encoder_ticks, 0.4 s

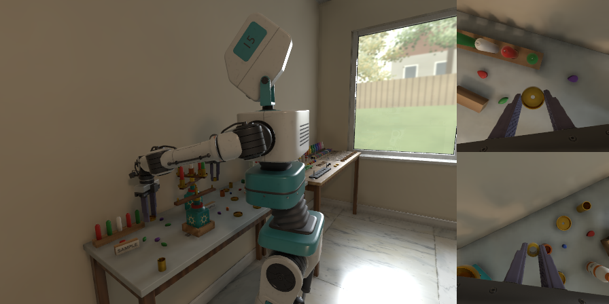R joints 95 51 -110 86 -99 72 -96, 551 -360 122, 16 -15 -98, -71 -70 -1, 23. L joints 77 14 -88 50 82 -81 49, 600 142 69, 0 0 -100, 22 -98 0, 47. Torso joints 400. Base. Camera -227 881 528, 47 -87 -16, -88 -47 -4
3129,2623,794,3029,927,2866,956,23,2928,2212,1042,2615,2975,1128,2601,47,400,0,0,2048

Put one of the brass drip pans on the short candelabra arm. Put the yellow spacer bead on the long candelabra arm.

3231,2676,795,3254,945,2953,1036,0,2933,2215,1044,2621,2976,1122,2604,37,399,0,0,2048
